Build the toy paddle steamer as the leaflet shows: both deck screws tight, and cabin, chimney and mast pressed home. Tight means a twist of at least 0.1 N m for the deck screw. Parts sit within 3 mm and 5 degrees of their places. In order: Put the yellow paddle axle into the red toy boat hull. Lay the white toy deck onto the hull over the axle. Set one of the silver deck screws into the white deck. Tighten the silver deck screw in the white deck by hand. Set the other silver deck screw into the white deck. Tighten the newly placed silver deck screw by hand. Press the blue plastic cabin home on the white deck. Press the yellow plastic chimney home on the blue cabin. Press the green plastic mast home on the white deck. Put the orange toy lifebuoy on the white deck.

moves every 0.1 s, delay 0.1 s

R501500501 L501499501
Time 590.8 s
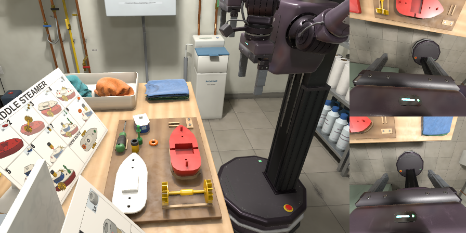C533 R551566505500600500487500599110e575489583 L553579415500600500487500599110e628507408

R501497501 L501497501
R501490501e500491499 L501490501e499491500
R501482502e499482499 L501481501e499482500
R501476502e500478499 L501475502e499477501
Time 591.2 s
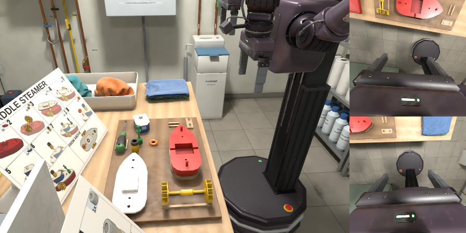C533 R551563505500600500487500599110e576488583 L553576415500600500487500599110e628505409

R502474502e502478499 L502474502e499477502
R501476501e501479498 L502477501e499478501
R501480501e499480498 L501479501e498479500
R501481501e499480499 L500480501e498480499
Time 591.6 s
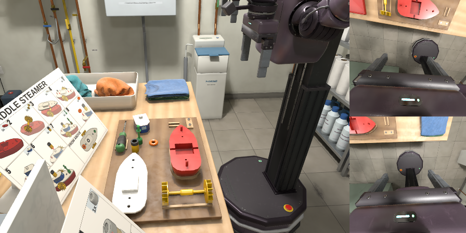C533 R551553505500600500487500599110e576478583 L553566415500600500487500599110e628495409

R501484501e497481499 L501484501e498482498
R501492501e496487499 L501491502e498488497
Re497495499 L501497502
R501499502
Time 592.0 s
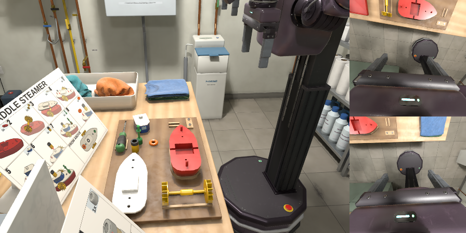C533 R551548505500600500487500599110e575471583 L553560415500600500487500599110e628488408

hold
hold
hold
B504505498
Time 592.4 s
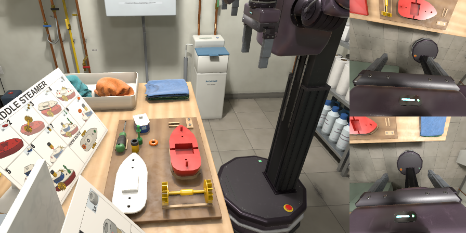C533 R551548505500600500487500599110e575471583 L553560415500600500487500599110e628488408

B513515495
B524527490
B531536487
B534539486
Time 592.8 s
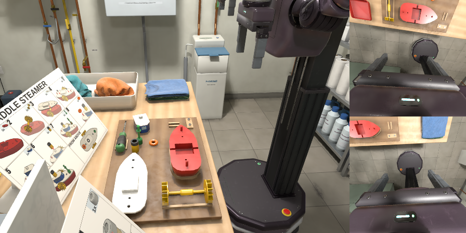C533 R546547500500600500489500599110e572470577 L546559409500600500489500599110e621488402

B533537487
B528531489
B518521493
hold
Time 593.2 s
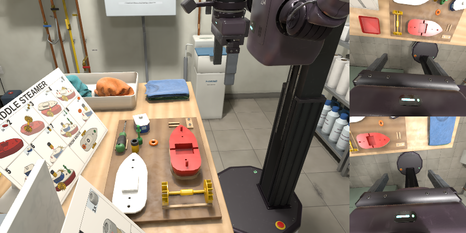C533 R531548483501600501493499600110e562471561 L528561392501600501493499600110e605488384

hold
hold
hold
hold
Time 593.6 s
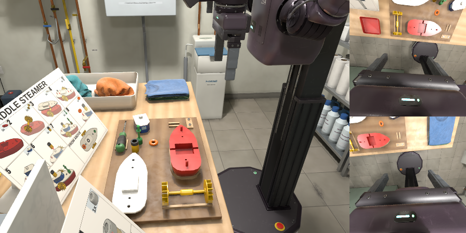C533 R534547485500600500493500600110e561471561 L530559395499600500493500600110e604488382

hold
hold
hold
hold
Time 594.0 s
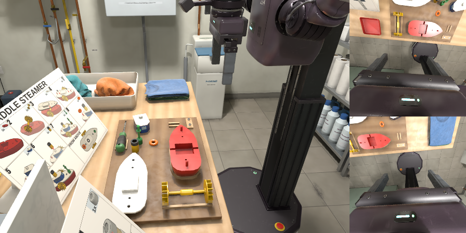C533 R532548483500600501493499600110e561470559 L528561393500600501493499600110e603488382

L503498503
hold
L500500499
L500500497501499501500
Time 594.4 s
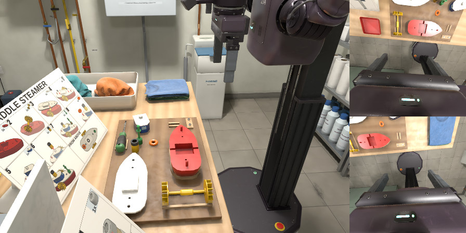C533 R532547484500600500493500600110e561470560 L529560393500600500493500600110e603488382

L502500495501498501500
L503500494501497502500
L504500491502496503500
L504502488503495503500e509508495
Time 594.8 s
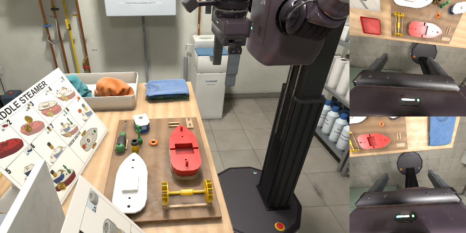C533 R532548484500600500493500600110e561470560 L529561390498600502490497599110e605490381

L504504486503494503500e510509495
L504505485504494503500e511513492
L504507484505493504500e512516490
L505510484505493504500e513518490
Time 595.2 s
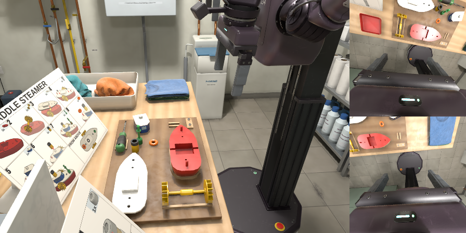C533 R532547484500600500493500600110e561471560 L530563384492599508481490598110e610495378

L505513485506493504500e512521489
L504515486507493504500e510524489
L503518487507494503500e508526488
L502522490507495503500e506528488
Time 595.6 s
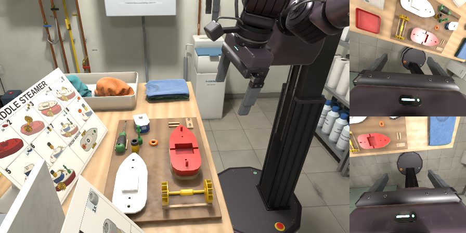C533 R532548484500600500493500600110e561470560 L532569376485597517472479594110e616504373

L500525493507495503500e504530488
L499527497507496502500e500530489
L497528501507498501500e496531489
L494529505507499501500e493532489
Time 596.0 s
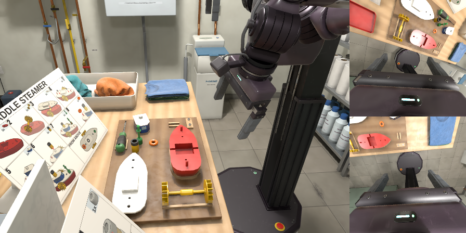C533 R532548484500600500493500600110e561470560 L531581373480594527467468589110e619517368

L492529508506500500500e489530490
L490529511505502500500e486528491
L488529513504503499500e481524492
L487526515502504499500e479522493
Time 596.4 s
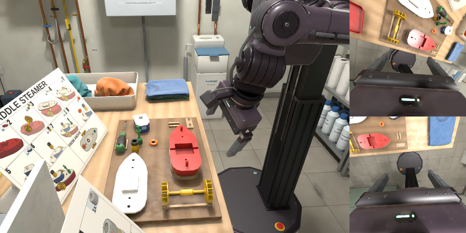C533 R532547484500600500493500600110e561471560 L527595377480591536468459586110e615530364

L487525516501505499500e478520494
L487522515499506499500e476514496
L488520513498506498500e473509497
L488517511497506498500e473506498
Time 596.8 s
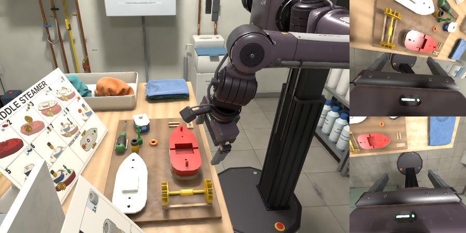C533 R532548484500600500493500600110e561471560 L521606383486591538474459588110e605538362

L488514508495507498500
L489512506493507498500
L491510503493506498500e478499500
Re497499498 L492507499492505499500e479493501
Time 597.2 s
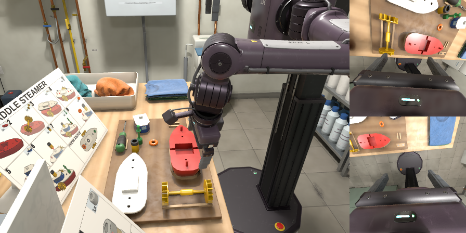C533 R532548484500600500493500600110e561471560 L515612386493594532482467593110e594540361

L492504495491505499500e481490502
Re498501498 L492502491490505499500e480488502
L494500489490504499500e483488504
L495499488491503499500e487488503
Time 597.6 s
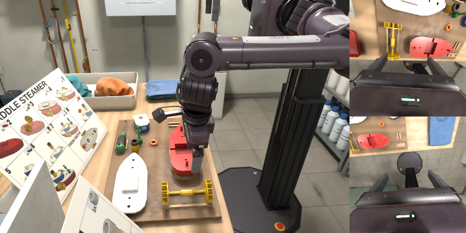C533 R532548484500600500493500600110e560470560 L511614383497598520489480597110e586537361

L497497488492503499500e488489503
L498496487492502499500e490488503
L498496488492501499500e490490503
L498496490493501500500e492491503
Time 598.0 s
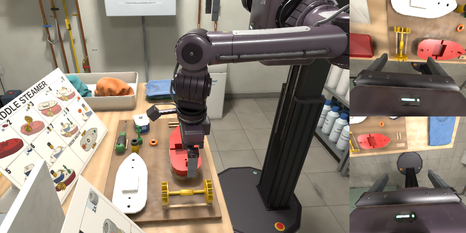C533 R532547484500600500493500600110e560471560 L509613377499600508492492599110e582532362

L499496492495501500500e495493502
L500496493497501500500e495494502
L501497496498500500500e495495502
L501498499498500500500
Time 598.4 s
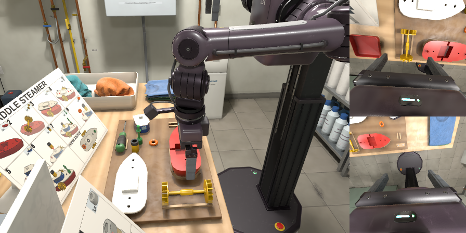C533 R532547484500600500493500600110e560471560 L509612373500600501493499600110e580529363

hold
L501499501500500500500
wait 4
L502498502
hold
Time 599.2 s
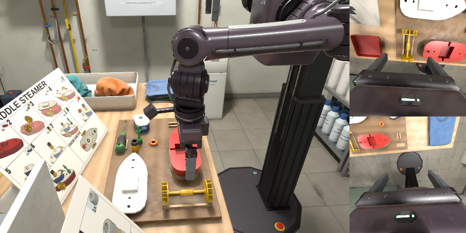C533 R532547484500600500493500600110e560471560 L509612372500600500493500600110e580528363

hold
hold
R496500506500502500500 L501504501500500500460
R491499511500505500500 L501510501500500500460
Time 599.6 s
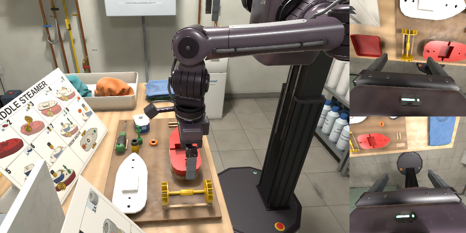C533 R532548484500600500493500600110e560471560 L509612373500600500493500600110e580528363

R483499521500509500500 L501516501500500500460
R476500530500513500500 L501521501
R473500537500515500500 L501523502500500500460e495508500
R472500542500517501500 L501523502500500500460e494511500
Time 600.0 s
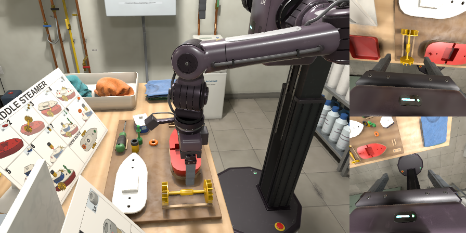C533 R523548494501600500509500600110e560471564 L509620373500600500493500600084e579530363

R473500544500517501500 L501520501500500501467e496509500
R476500545500517500500e498507517 L501516501e496505501
R481499543501516500500e497508517 L501511501e495504501
R486500540501514501500e501505514 L501507501e495504501
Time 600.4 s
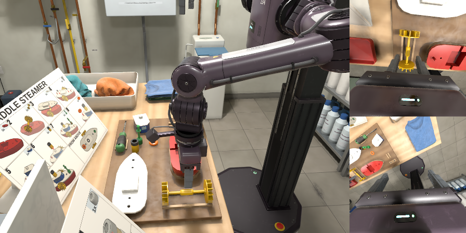C533 R511548512501600500534500594110e561474573 L509629373500600501493499600044e578533363

R491500530501510501500 L501504501e496504501
R496499520501506500500 L502502500e497503501
R499499510500503500500 Le497502501
L501499500
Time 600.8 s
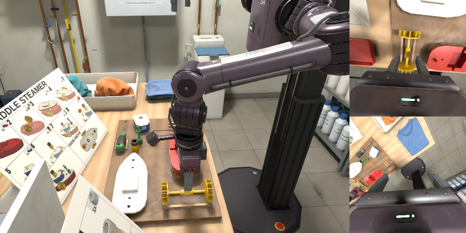C533 R507548524501600500546499589110e563476578 L509631373500600501493499600044e577535363

hold
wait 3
R502499502
hold
hold
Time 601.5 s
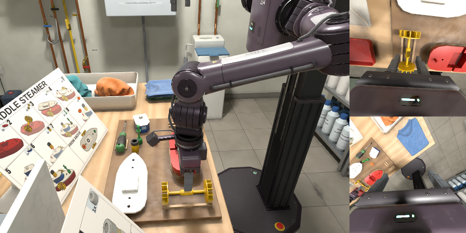C533 R507548524500600500547500588110e563476579 L509631373500600501493499600044e577535363

hold
L501507501
L501516502
L502522502
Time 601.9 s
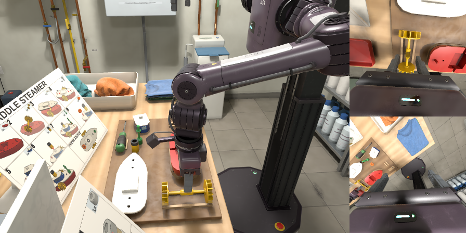C533 R507548524500600500547500588110e563476579 L509634373500600501493499600044e577535363

L501522501e491509502
L501517500e493508502
L501510500e494504502
L501504501e496503502
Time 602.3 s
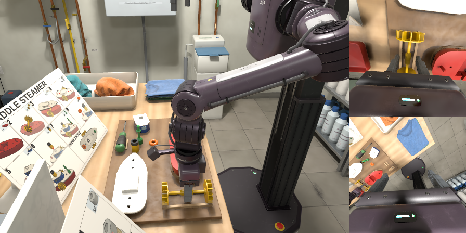C533 R507548524500600500547500588110e563476579 L509642373500600501493499600044e574538364

hold
hold
hold
hold
L501499501499500500460
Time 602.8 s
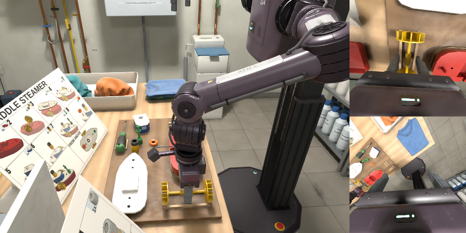C533 R507548524500600500547500588110e563476579 L509643373500600501493499600044e574539364

L501499501499500500460
L501499501500500500460
hold
L501499501500500500467
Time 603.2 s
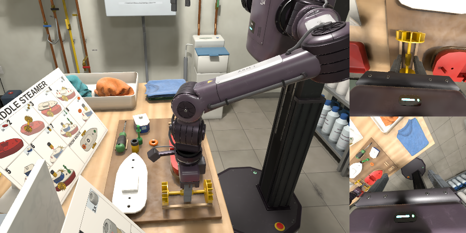C533 R507548524500600500547500588110e563476579 L509643373500600500493500600025e574539364

hold
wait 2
L501495501
L501488501
L501480505
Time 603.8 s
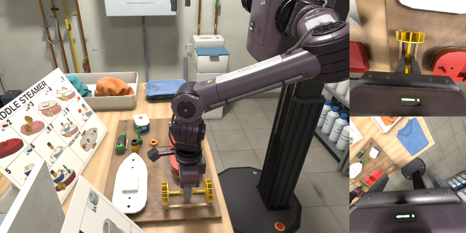C533 R507548524500600500547500588110e563476579 L509643373500600500493500600014e574539364

L501473513
L501471525
L501475539
L500480547
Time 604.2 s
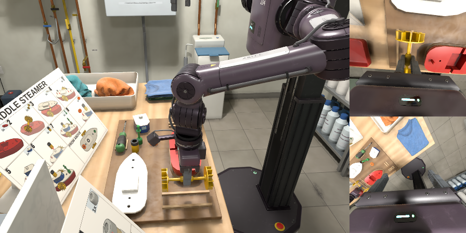C533 R507547524500600500547500588110e563476579 L509632378500600500493500600014e576537363

L501485550e482490506
L501491550
L500496551
L501502547
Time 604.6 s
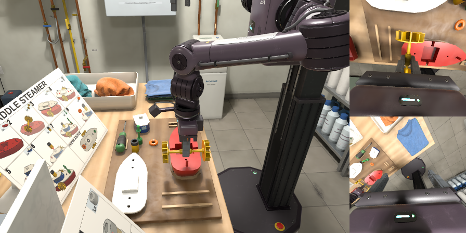C533 R507548524500600500547500588110e563476579 L508626399500600500493500600014e569534366

L501507540
L502509527
L502509513
L501506503
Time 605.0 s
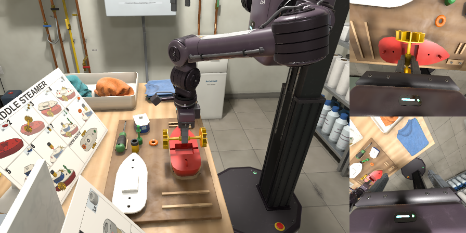C533 R507548524500600500547500588110e563476579 L508629416500600500493500600014e559534370

L501504500
hold
hold
hold
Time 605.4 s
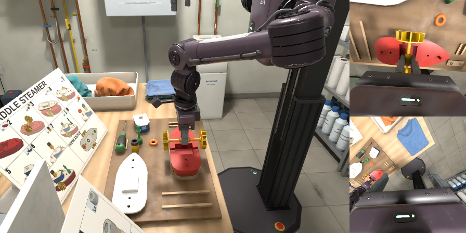C533 R507548524500600500547500588110e563476579 L508631417500600500493500600014e559535370

L501507500
L501515500
L501517500e494502503
L501515501
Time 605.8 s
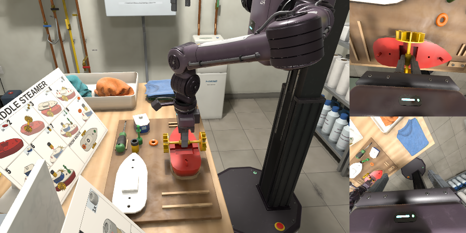C533 R507548524500600500547500588110e563476579 L508634417500600500493500600014e558536371

L501512501
L502510500
L501508500
L500506501
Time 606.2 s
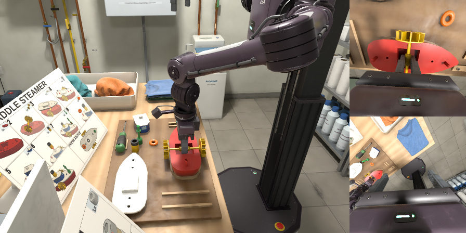C533 R507548524500600500547500588110e563476579 L508641417500600500493500600014e556537372

L501504501
L501502502
hold
L501501501
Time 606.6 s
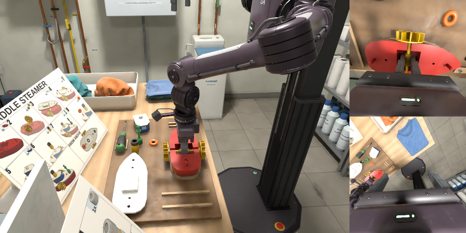C533 R507547524500600500547500588110e563476579 L508643417500600500493500600014e555538372

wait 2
L501501501500499500514
hold
L501501501500500500500
hold
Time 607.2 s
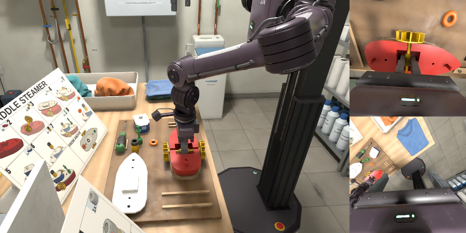C533 R507548524500600500547500588110e563476579 L508643417500600500493500600014e555538372

hold
hold
L502494500
L501487500
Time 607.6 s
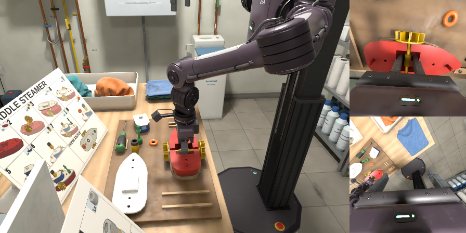C533 R507548524500600500547500588110e563476579 L508643417500600500493500600028e555538372

L499480500
L497475497
L489475490
L476480482
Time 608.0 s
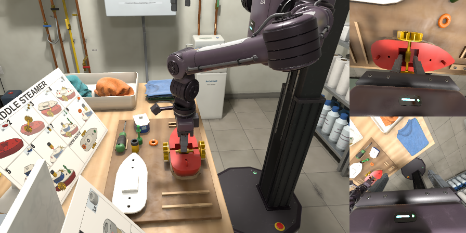C533 R507548524500600500547500588110e563476579 L507635416500600500493500600028e557536371

L467486475e490491507
R501500501 L462490471
L460493470
L461497470
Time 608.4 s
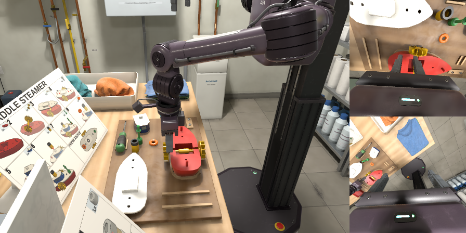C533 R507548524500600500547500588110e563476579 L494629405500600500493500600028e555533373

L462499471
L462501472
L466505474
L474508478
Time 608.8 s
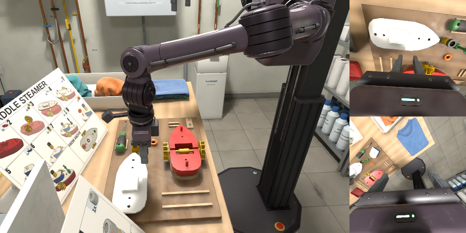C533 R507548524500600500547500588110e563476579 L479628394500600501493499600028e545533380

L484510486
L494509494e490506512
L500507499e494501506
L502503501e497503504
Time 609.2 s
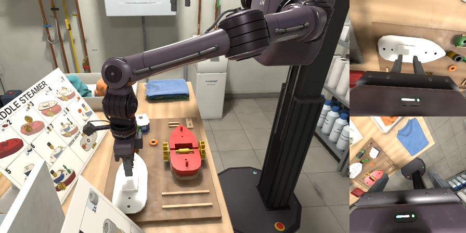C533 R507548524500600500547500588110e563476579 L468633385500600501493500600028e538537387

Le497502503
L501500501
hold
hold
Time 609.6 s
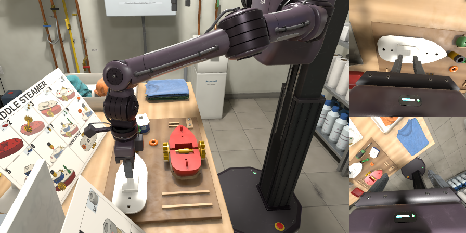C533 R507548524500600500547500588110e563475579 L468634385500600500493500600028e538537387

hold
L501500501500500500540
L500502501500500500540
L500504501500500500540
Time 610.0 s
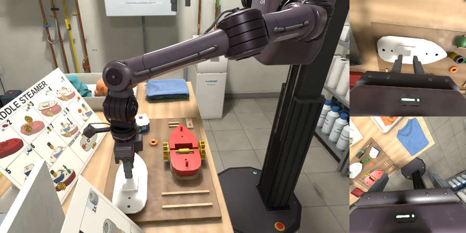C533 R507548524500600500547500588110e563476579 L468635385500600500493500600028e538537387

L501504500500500500540
L501504500500500500540
L501505501500500500540
L501505501500500500528
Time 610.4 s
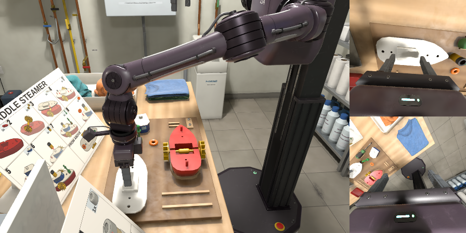C533 R507548524500600500547500588110e563475579 L467637385500600500493500600068e537538388

L501504501
L502503501
L502503501
L502504501
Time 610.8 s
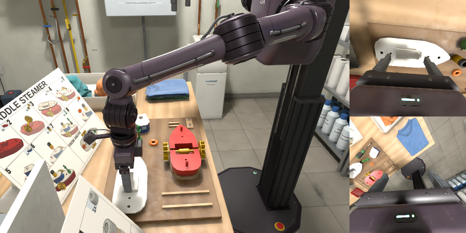C533 R507548524500600500547500588110e563475579 L468639385500600500493500600096e536540389

L501505502
L501506502
L501506501
L502506500
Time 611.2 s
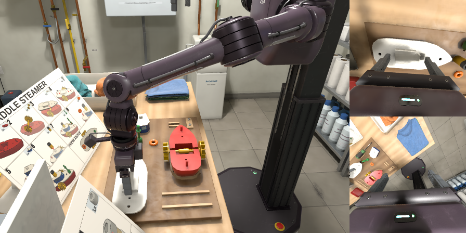C533 R507548524500600500547500588110e563476579 L467642385501600500493500600096e536541390

L503505501
L502503501
L501501501
hold
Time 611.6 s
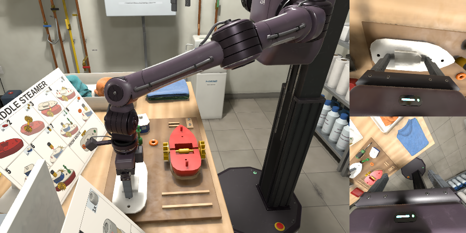C533 R507548524500600500547500588110e563476579 L468645385500600500493500600096e536543390

hold
hold
L501499501500500501460
L501499500500500501460
L502498500500500500460
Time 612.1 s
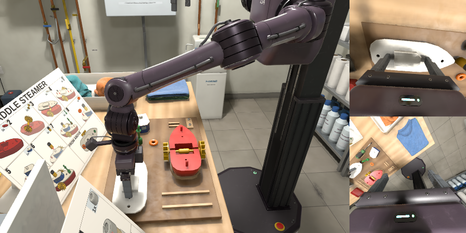C533 R507548524500600500547500588110e563476579 L467645385500600500493499600096e536543390

hold
L501499502500500500460
L501499502500500500460
L502499501500501500490
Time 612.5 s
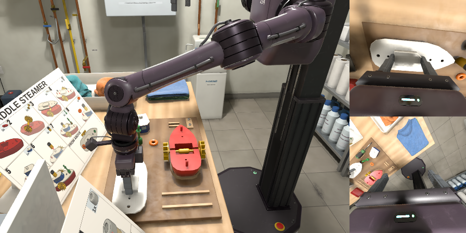C533 R507548524500600500547500588110e563475579 L467645385500600501493499600071e536543390

L502499501500500500490
L502495500500500500490
L501488500
L503480502
